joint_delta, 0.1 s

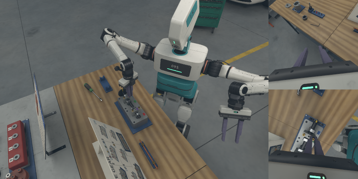R joints 141 49 -126 117 -59 82 162, 376 -226 130, 0 0 -100, -96 29 0, 9. L joints 123 76 -97 118 -102 91 50, 485 399 192, 54 19 -82, 21 -97 -10, 50. Torso joints 313. Base. Camera 1046 186 1025, -59 -33 -73, -44 90 -5

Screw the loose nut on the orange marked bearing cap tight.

R499500499501499499500515 B500500500
